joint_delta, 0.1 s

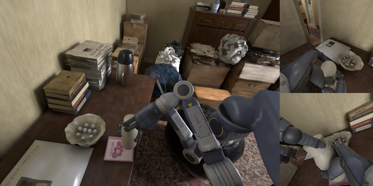R joints 70 15 -34 116 72 -87 26, 436 -212 140, 17 89 -43, 98 -18 1, 56, tips 15 12 124, 21 82 125, 5 86 125, -12 88 122, -28 86 109. L joints -83 75 31 58 -85 -103 104, 430 -222 233, 49 -28 -83, -49 -87 0, 51, tips 15 -13 124, 24 -79 125, 7 -79 125, -10 -43 56, -22 -42 51. Torso joints 439. Camera 394 149 676, 4 -79 -62, -99 -12 10

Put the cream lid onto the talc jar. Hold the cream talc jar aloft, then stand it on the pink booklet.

R500501500501500500501485t501544487i500477496m500486498r501494500l501497501 L495484501529514517471485t504456485i497524494m499523493r500500500l500500500
